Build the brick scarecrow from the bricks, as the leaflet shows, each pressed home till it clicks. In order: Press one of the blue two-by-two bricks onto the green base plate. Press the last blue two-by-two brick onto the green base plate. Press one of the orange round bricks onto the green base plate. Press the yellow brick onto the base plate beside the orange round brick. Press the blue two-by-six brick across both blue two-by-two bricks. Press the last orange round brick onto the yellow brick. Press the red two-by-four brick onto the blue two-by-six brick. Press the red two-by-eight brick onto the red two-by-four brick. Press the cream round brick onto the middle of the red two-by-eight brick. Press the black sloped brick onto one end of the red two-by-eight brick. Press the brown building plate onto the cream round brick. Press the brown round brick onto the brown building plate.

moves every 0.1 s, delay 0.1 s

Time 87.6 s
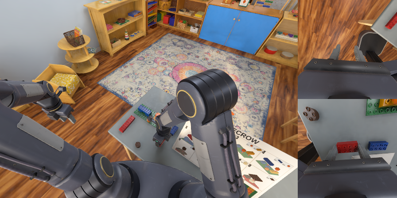C552 R519680317500600500564500577062e530549291 L398647331500600500598500481045e424536278

R489495522500519500500
R489495523501520500500
R489494523501520500500
R489494524501520500500
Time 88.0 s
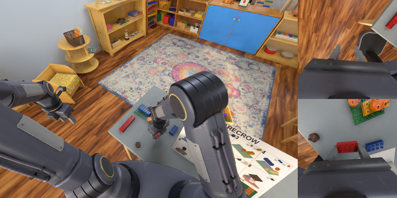C552 R514678327500600500583500556062e526550291 L398647331500600500598500481045e424536278

R490495523500519501500
R490495523500519501500
R490494523501519500500e485510501
R490494523501519500500e483511501
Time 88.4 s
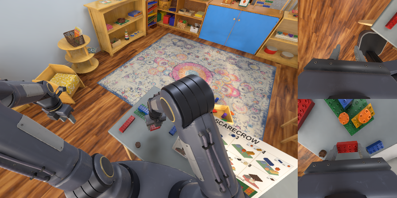C552 R510676337500600500595500530062e522553292 L398647331500600500598500481045e424536278

R490494522500519500500
R490495523500520500500
R490495523500519500500
R490494523501519501500
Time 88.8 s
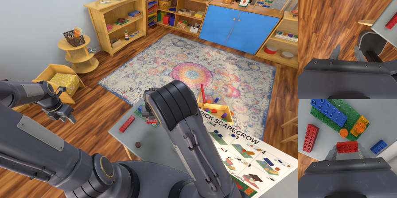C552 R505674347501600500600499502062e515558293 L398647331500600500598500481045e424536278

R490494522501519501500
R490494523500519500500
R490495522500519500500
R490495523501520500500
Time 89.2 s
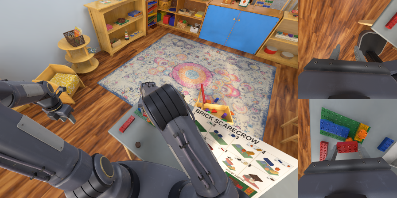C552 R501671357500600500597500474062e512564295 L398647331500600500598500481045e424536278

R490496523501519500500
R490497523500519500500
R492502519500517501500
R494507515500514501500
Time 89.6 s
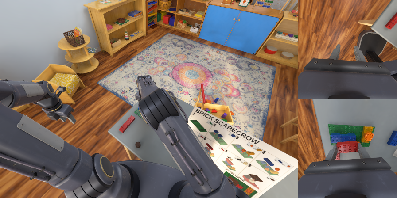C552 R496670367501600500585499448062e509572299 L398647331500600500598500481045e424536278

R496510508501508500500
R499510502501503500500
R500507499
R501505499
